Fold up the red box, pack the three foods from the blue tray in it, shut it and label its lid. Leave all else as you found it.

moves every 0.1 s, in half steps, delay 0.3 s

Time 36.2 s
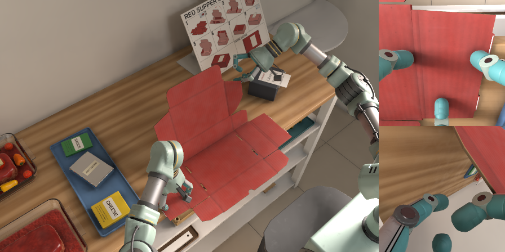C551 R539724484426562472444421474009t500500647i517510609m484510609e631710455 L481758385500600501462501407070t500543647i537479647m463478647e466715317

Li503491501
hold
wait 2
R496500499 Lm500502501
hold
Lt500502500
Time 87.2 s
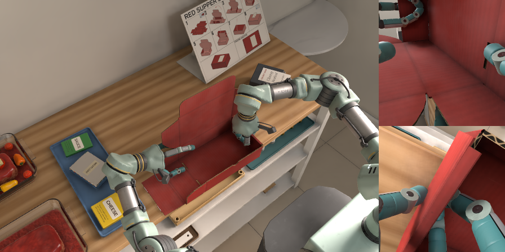C551 R544755437504600504417506445009t500475644i504495645m495495646e609704450 L489748419580538547500578438081t500558647i553469647m477488648e474736330

R508496514498492501500 L501480498
R510494514498492501500 L504478493500498500500m503502499
R511494507500494500500 L507482488m504502499
R512496498500494500500t500519491i465486470m535486469 L513490481502496499500
R510496493 L515494481502496499500
R508496493 Lm503502499
L506496492m504502499
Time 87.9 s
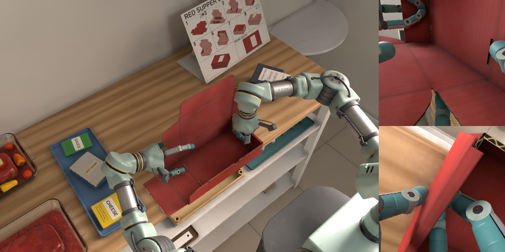C551 R544755439505600503419506442007t500476644i504496646m495497647e611703451 L488746419579538548500578437083t500564647i553469647m479489647e473736328

Lm504502499
Rt500520491
hold
R505498496500498500500i465486469 L508496493501498502500m502501499
R507498494 L513496488
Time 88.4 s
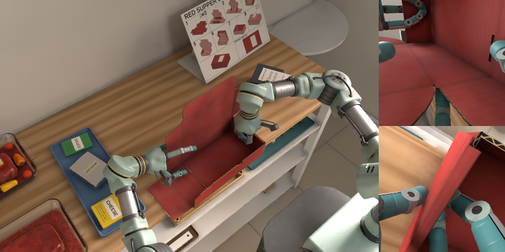C551 R546754438504600503420505440007t500476644i504496647m495497647e612703451 L490745417579537549502578438081t500564647i553469647m483491646e473738325

R508498491500496500500 L516496483501496502500
R508498491 L514496483500496500500
hold
hold
L503498497
